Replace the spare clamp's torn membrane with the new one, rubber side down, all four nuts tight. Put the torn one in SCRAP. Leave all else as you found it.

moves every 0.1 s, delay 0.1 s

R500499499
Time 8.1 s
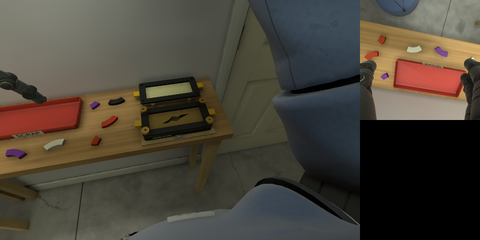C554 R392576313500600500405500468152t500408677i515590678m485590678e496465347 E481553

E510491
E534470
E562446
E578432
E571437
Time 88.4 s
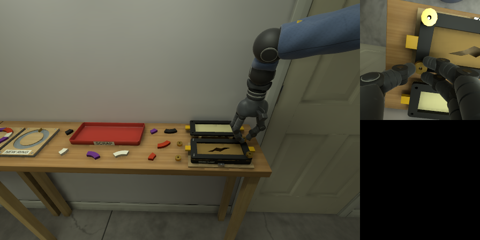C535 R565617385501600500405500468010t500481676i515514678m485513678e642491318 E502535

R499499498501451501500
R499499498500451501500e495492498
R499499498500452500500
R498499498500452500500
R499499498500451500500e494492499
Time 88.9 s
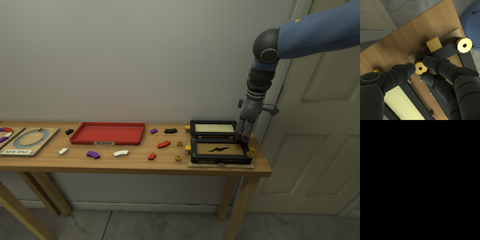C535 R565617385500600500458500409010t500481676i515514678m485512677e639486317 E502535

R499499498500451501500
R499499498500451501500e494491498
R499499498500451500500
R499499498500451500500
R499499498500451500500e493492499
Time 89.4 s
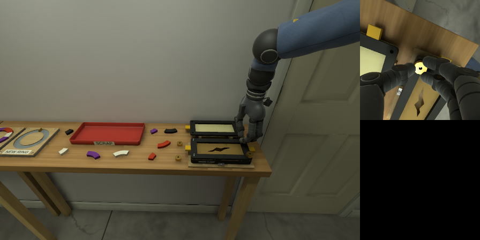C535 R564617385501600500547500411010t500481676i515514678m485512677e635480316 E502535

R499499498500451501500
R499499498500452501500e492490498
R500499498500451500500
R500499498500451500500
R499500499500451501500e491491499
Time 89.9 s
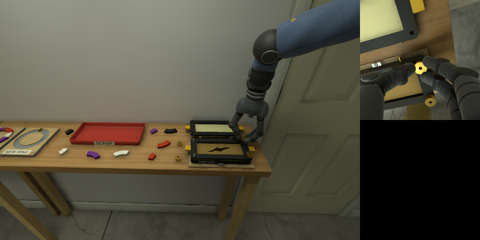C535 R565617385501600500598499482010t500481676i515514678m485512677e630474314 E502535

R499499499500451501500
R499499498500451500500i500488495m500490496
R499500499500451500500
R499499499500455500500e499500501
R499499499500471501500
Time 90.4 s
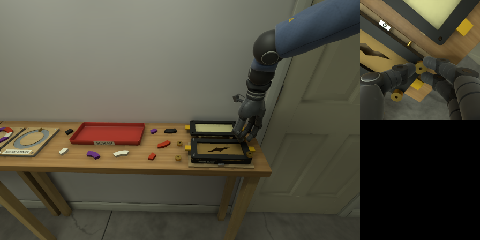C535 R565617385501600500576500565010t500481676i515514678m485512677e625470314 E502535

hold
hold
hold
R499499499t500507497i500494497m500495498e505506503
Rt500499500i500499500m500499500e509509503
R499499499t500498500i500501500m500501500e510511503
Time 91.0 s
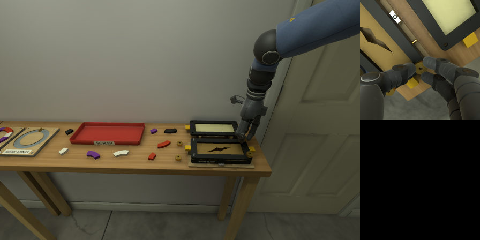C535 R565617385500600499569501572011t500481676i515515677m485513677e627472314 E502535

R499498499501503499500t500498500i500503500m500503500e513515504
R499498499501520499500t500497500i500504500m500504500e527532507
R498499499500538500500t500494500i500508500m500510500e528536508
R500499500500547500500t500496500i500507500m500510500
R499498500500549499500m500507500
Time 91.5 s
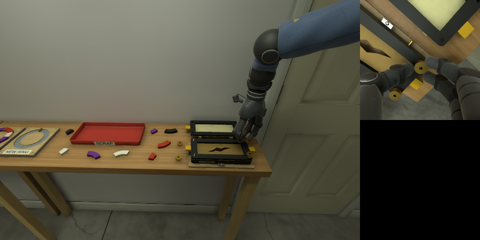C535 R565617385500600500591500541023t500475676i515520678m485520678e637483316 E502535

R498498499500549499500
R498498499500549499500e507512503
R500499499500549499500
R499499500500549500500e506511503
R499499500500549500500
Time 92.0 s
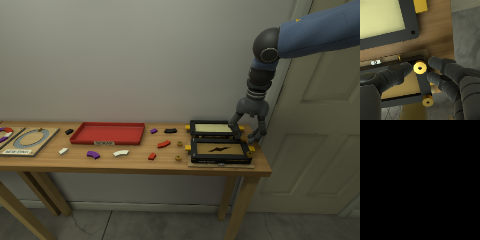C535 R565617385501600500589500454028t500474676i515524678m485525678e641489317 E502535

R499498499500549499500
R499499498500549499500e505511503
R499499499500549500500
R499499499500548500500e505510502
R500499499500548499500
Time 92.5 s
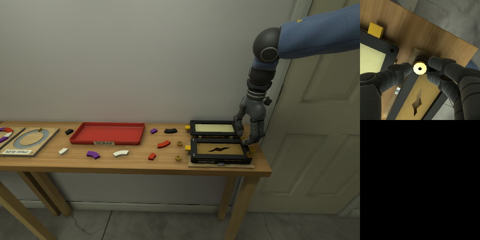C535 R565617385500600500517500402028t500474676i515524678m485525678e644494318 E502535

R499498499500549499500
R499498499500549500500e505510502
R499499499500549500500
R499499499500549499500
R499499499499549499500e504510503
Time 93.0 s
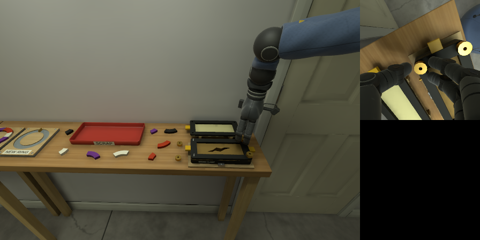C535 R565617385500600500433500426028t500474676i515524678m485525678e646499319 E502535

R499498499500549500500
R499499498500549500500e504509501
R499499498500549499500
R499498499500549499500e503508502
R499498499500549500500
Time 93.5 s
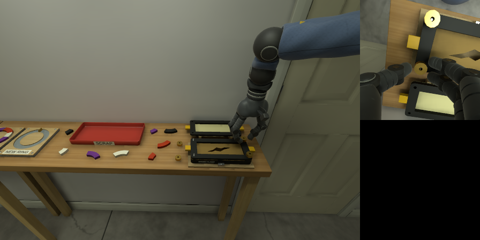C535 R565617385501600500401501516028t500474676i515524678m485525678e648503320 E502535

R499498499500549500500e504509501
R499499499500548499500
R498499499500548499500e503508502
R499499499500540500500
R499499499500521500500
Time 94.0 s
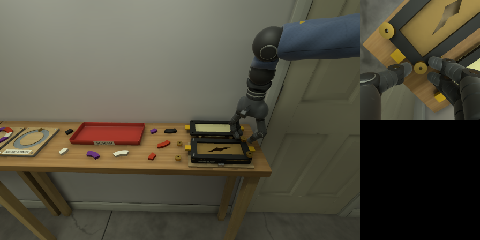C535 R565617385501600500443500582028t500474676i515524678m485525678e649506321 E502535

hold
R499498499500500500500
R499498499
hold
Rt500503500i500497500m500497500
R499500499t500504500i500496500m500496500e499496499
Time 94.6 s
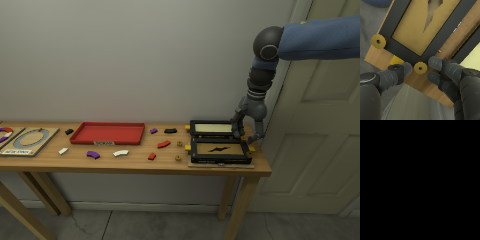C535 R565617385500600500452500588027t500474676i515524678m485524678e649507321 E502535

Rt500504500e498494499
R498499499t500504500i500496500m500496500
R498499499t500504500i500496500m500496500
R499499499t500499500i500496500m500496500
Rt500499500i500496500m500496500
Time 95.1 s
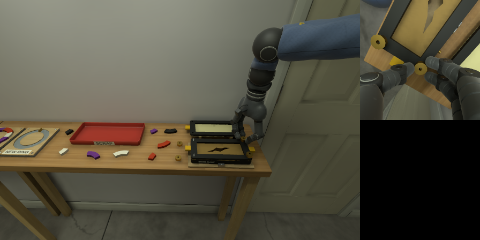C535 R565617385500600500452500588017t500479677i515518678m485518678e648505320 E502535

Ri500496500m500496500
Ri500501500m500496500
Rm500499500
R499499499500498500500t500506498i500496499m500497499e500498499
R499499499500483500500t500511496i500492497m500494497e497490497
R499498499500466500500t500507497i500494498m500496498
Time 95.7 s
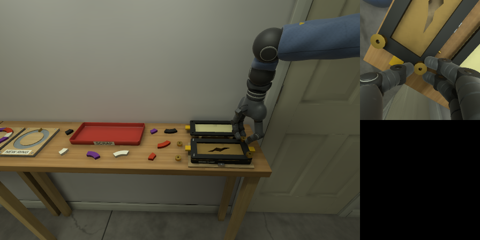C535 R564617385500600500443500582013t500479676i515515678m485515678e647502320 E502535

R499498499500456500500t500506498m500496498e498492498
R499498499500453501500t500507497i500495498m500495498
R498498499501452501500t500510497i500493498m500493498e497493498
R499499499501453500500t500511496i500492497m500492497
R499498499500454500500t500513496i500491497m500491497
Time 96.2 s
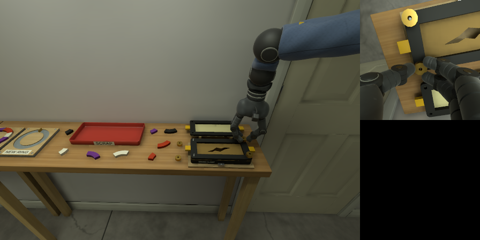C535 R565617385500600500401500512011t500481676i515514677m485514677e645498319 E502535

R498498499500454500500t500513495i500490496m500490496
R498498499500452501500
R499499499500451501500m500490496
R499499498501451500500
R498498498501452500500e497494499
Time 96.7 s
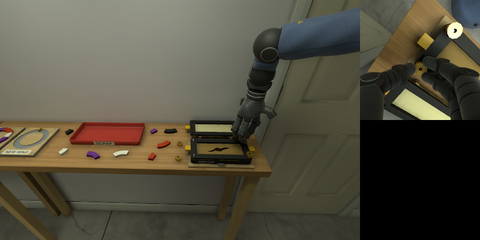C535 R565617385500600500435500424011t500481676i515514677m485514677e645496318 E502535

R498499498500451500500
R499499498500451501500e496492498
R499499498500451501500
R499499498500451500500
R499499498500451500500e495493499
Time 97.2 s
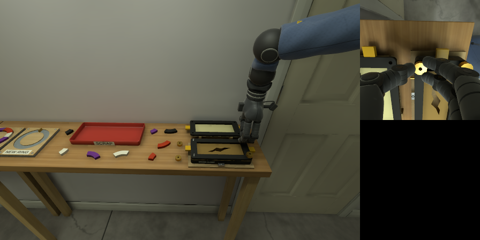C535 R565617385500600500511500401011t500480676i515514677m485513677e642491318 E502535

R499499498500451500500
R499499498500451501500e495492498
R499499498500451501500
R499499498500451500500
R499499498500451500500e493492500
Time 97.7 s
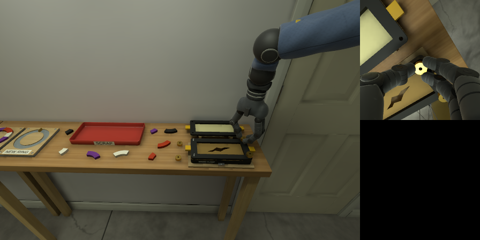C535 R564617385500600500585500448011t500480676i515514677m485513677e639486317 E502535

R499499498500451500500
R499499498501451501500e494491498
R499499498500451501500
R499499498500451500500
R499499499500451500500e492491499
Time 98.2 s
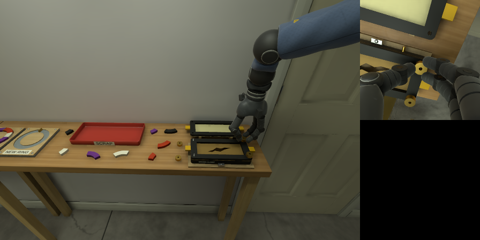C535 R564617385500600500594500535011t500481676i515514677m485514677e634480316 E502535

R499499498500451501500
R499499498500453501500e492491498
R499499499501469500500
R499499499
R499499499500498500500
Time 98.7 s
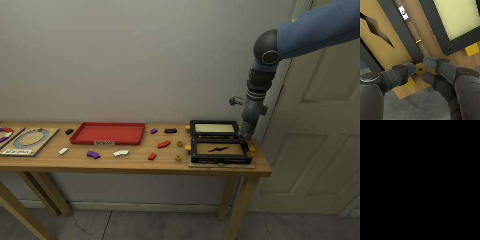C535 R565617385500600500554500584011t500481676i515514677m485514677e631475314 E502535

hold
hold
Rt500510496i500492497m500492497e505507503
R499498499t500504499i500497499m500497499e508511503
Rt500499500i500501500m500501500e509512503
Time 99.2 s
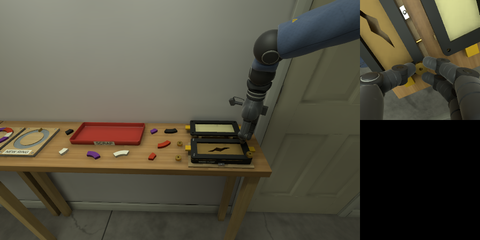C535 R565617385500600500554500584011t500481676i515514677m485514677e633477315 E502535

R499498499500504500500t500498500i500502500m500502500e511515504
R499498499500520499500t500497500i500503500m500503500e514520506
R499499499500538499500t500496500i500504500m500504500
R499499499500547500500t500495500i500508500m500508500
R499499499500549500500t500495500i500509500e507512503
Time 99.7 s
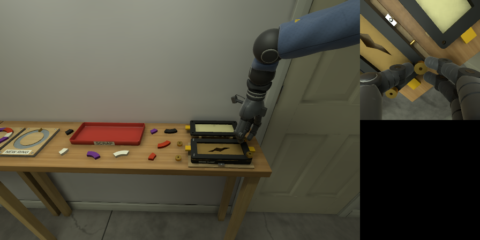C535 R564617385500600500586500550021t500476676i515520677m485520678e639485316 E502535

R499498500500549499500t500499500i500506500m500505500
R499499500500549499500i500502501
R499499499500549499500e507513503
R499499499500549500500
R499498499500548500500e506511502
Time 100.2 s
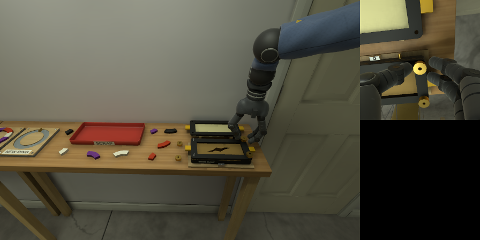C535 R564617385500600500589500455028t500475676i515525678m485524678e642491317 E502535

R499499499499549499500t500499501
R499498499499549499500e505510503
R499499499500549500500
R499499499500548499500e506510502
R499499499500549499500
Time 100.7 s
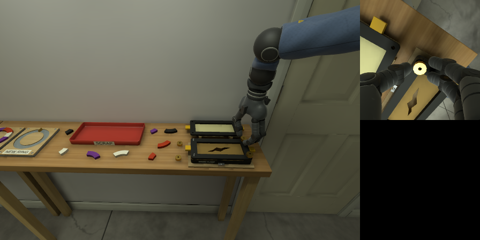C535 R565617385500600500528500404029t500473677i515525678m485524678e644495318 E502535

R499498500500549499500e504509502
R499499499500548500500
R499499499500548500500e504509502
R499499499500549499500
R499498499500549499500
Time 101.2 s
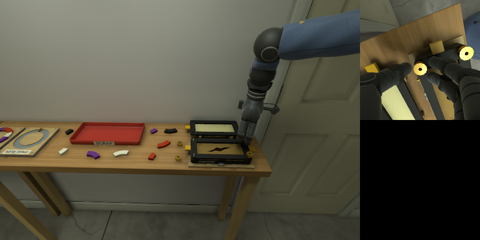C535 R564617385500600500442500419029t500473677i515525678m485524678e646500319 E502535

R499499498499549500500e505510501
R499498499500549500500
R499498499500549499500
R499499499500549499500e504509502
R499499499500549500500
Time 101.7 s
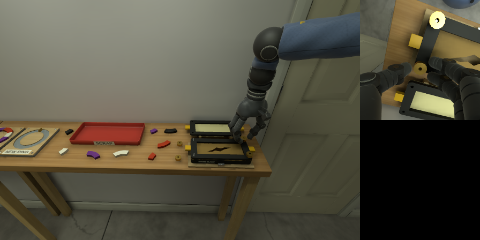C535 R564617385500600500400500497029t500473677i515525678m485524678e648504320 E502535

R499498499500549500500e504508501
R499498498499549500500
R499498499499548500500e502508502
R499500499500548499500
R499499499500549499500e502508502
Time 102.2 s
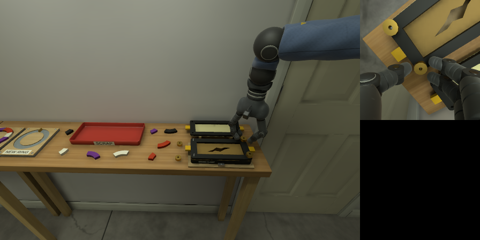C535 R565617385500600500435500576029t500473677i515525678m485524678e649508321 E502535

R498498499500545500500
R499498499500527500500
hold
hold
Rt500502500i500499500
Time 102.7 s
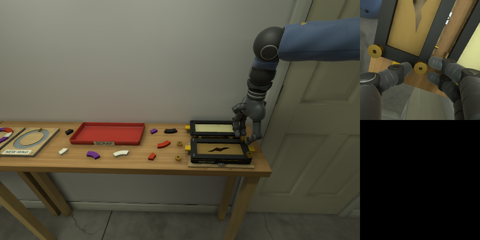C535 R565617385500600500473500596029t500474677i515525678m485524678e650509321 E502535

R498499499t500506500i500495500m500496501e499496499
R498500499e497493499
Rt500506500i500495500m500495500e499496499
Rt500501500i500495500m500494500
Ri500495500m500494500
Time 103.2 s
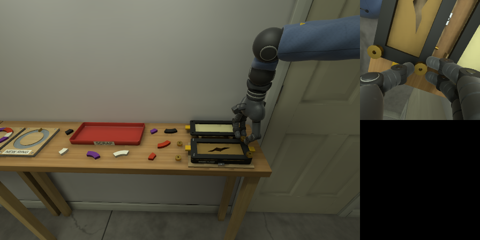C535 R564617385500600500472500596018t500479677i515519678m485520678e649507321 E502535

Ri500495500m500494500
Ri500494500m500494500
Ri500494500m500494500
Rt500505499i500498499m500497499
R499499499500497500500t500511496i500494497m500493497e500498499
R499499499500482500500t500517493i500491495m500490494e497491498
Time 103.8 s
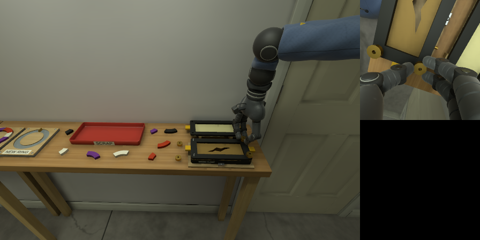C535 R564617385500600500472500596013t500478677i515514679m485514679e649506321 E502535

R499499499501465500500t500517493i500489495m500488495
R499498499501456500500t500517493i500489495m500488495e498493498
R499498499500453500500
R499498499500451500500e497493499
R499498500500451500500
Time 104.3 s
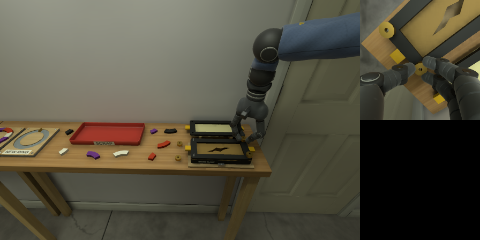C535 R564618385500600500417500556011t500480676i515513678m485513678e647501320 E502535

R498498499500451500500e497493499
R498498499500451500500
R498498499500451501500e497493498
R498498499500452501500e501500499
R498498499501454500500
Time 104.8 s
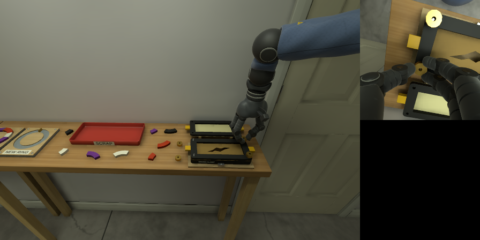C535 R565617385500600500405500468011t500480676i515514678m485513678e645498319 E502535

R498498499501454500500
R498498499500453500500e497495499
R498498499500452500500
R498498499500452500500e497493499
R498498498500451501500
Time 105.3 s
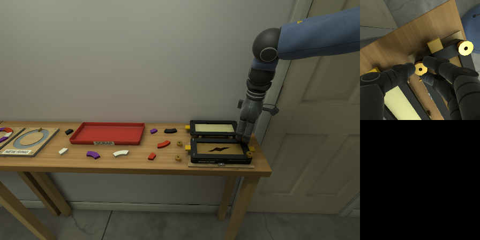C535 R564617385500600500472500404011t500480676i515514678m485513678e644495318 E502535

R498498498500451501500e497493498
R498498498500451500500
R498498498501451500500e495492499
R498498498501451501500
R498498498500451501500e495492498
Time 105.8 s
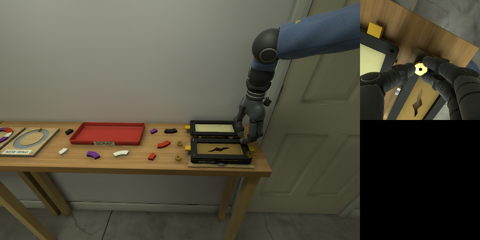C535 R564617385500600500551500414011t500480676i515514678m485513678e641490317 E502535

R498499498500451500500
R498498498500451500500
R499498498500451500500e495491498
R499499498500451501500
R499499498500451501500e495492498
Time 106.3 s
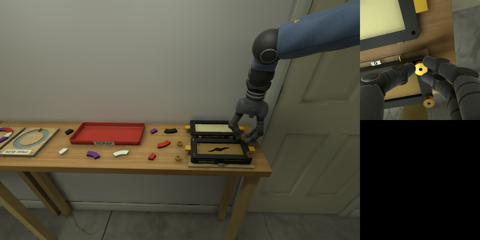C535 R564617385500600500599500487011t500481676i515514678m485513678e637484316 E502535

R499498498500452501500
R499498498501452500500
R499499498501451500500e493491499
R499499498500452500500
R499499499500465501500
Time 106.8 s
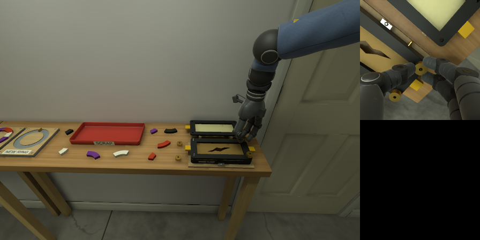C535 R564617385501600500571499570011t500481676i515514678m485514678e633479315 E502535

R499499499500485501500
R499499499500497500500
hold
Rt500514495i500489496m500488495
R499498499t500506498i500495498m500495498
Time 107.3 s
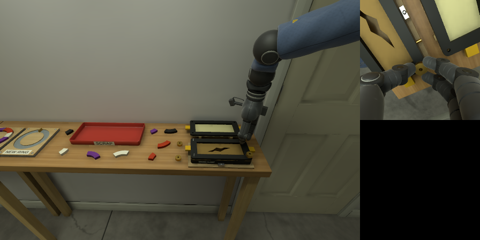C535 R564617385500600500554500584011t500481676i515514678m485514678e633478315 E502535

Rt500499500i500501500m500501500e505507502
Rt500498500i500502500m500502500
R499498499t500497500i500503500m500503500
R499498499500514500500t500497500i500504500m500504500e514520504
R499498499500534500500t500494500i500508500m500510500
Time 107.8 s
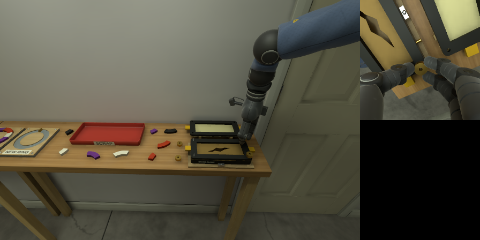C535 R564617385500600500556500583017t500478677i515517678m485517678e636482316 E502535

R500499500500546500500t500496500m500509499
R499498500500549499500t500498500m500506500
R498499499499549499500m500501500
R498499499500549499500
R499499499500549499500e506511503
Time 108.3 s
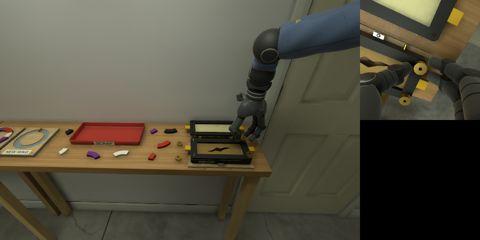C535 R564617385500600500600500504028t500474677i515524678m485525678e641490318 E502535

R499499499500548500500
R499498499500548500500
R499498499500549500500e505510502
R499499499500549499500
R499498499500549499500
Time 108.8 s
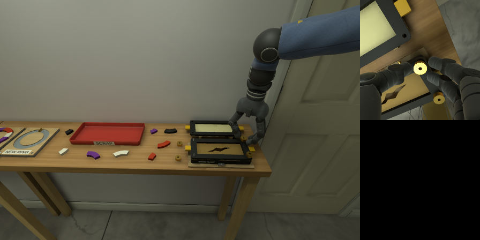C535 R564617385500600500565500424028t500474677i515524678m485524678e644495318 E502535

R499499499500549500500e505511502
R500499499500549500500
R500499499500549499500
R499499499499549499500e503509503
R499498499500549500500
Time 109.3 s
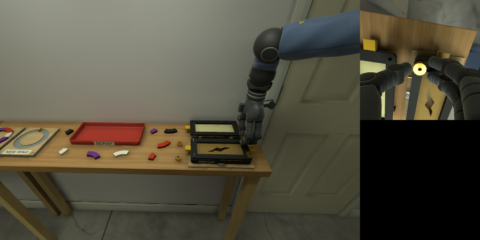C535 R564617385500600500488500401028t500474677i515524678m485524678e646500319 E502535

R499498499500548500500e504509501
R499499499500548500500
R499499499500549499500e503509503
R499499499500549499500
R498498499500549500500e503508502
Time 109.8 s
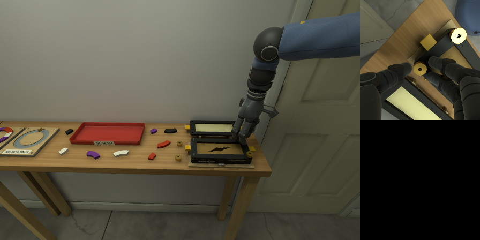C535 R565617385500600500414501449028t500474677i515524678m485524678e648504320 E502535

R499499499499549500500
R500498499500548500500
R499499499500548500500e503508501
R499499498500540500500
R498498499500521499500
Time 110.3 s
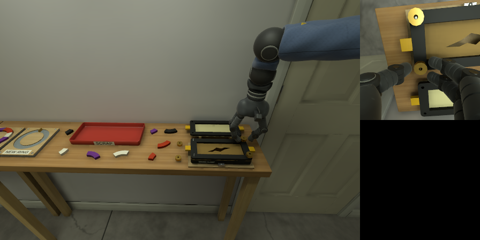C535 R564617385500600500408500540028t500474677i515524678m485524678e649507320 E502535

hold
R499498499500500500500
hold
R499499499t500505500i500495500m500495500
Re499497499
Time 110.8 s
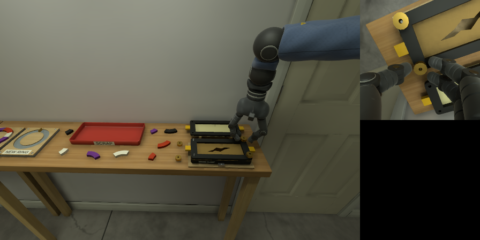C535 R565617385500600500410500544028t500474677i515524678m485524678e649507321 E502535

Rt500505500m500495500
Rt500505500i500495500m500495500e500498499
R499499499t500501500i500495500m500495500
Rm500495500
Ri500495500m500495500
